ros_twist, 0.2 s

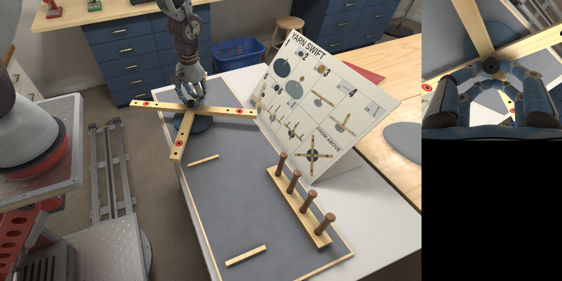R 594 154 98, 0 0 -100, -62 78 0, 25, tips 18 -21 146, 18 20 146, -18 5 140, -18 -5 140. Base. Camera 448 -479 608, 20 63 -75, 94 -35 -4

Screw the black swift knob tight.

twist: {linear: {x: 0.014, y: -0.034, z: 0.001}, angular: {x: 0.00, y: 0.00, z: -2.13}}
gripper: {position: 0.010}
thumb: {thumb_x: -0.001, thumb_y: -0.021, thumb_z: 0.017}
index: {index_x: 0.000, index_y: 0.028, index_z: 0.026}
middle: {middle_x: 0.000, middle_y: 0.028, middle_z: 0.027}
ring: {ring_x: 0.000, ring_y: -0.030, ring_z: 0.027}
cmd_vel: {linear: {x: 0.000, y: 0.000}, angular: {z: 0.00}}
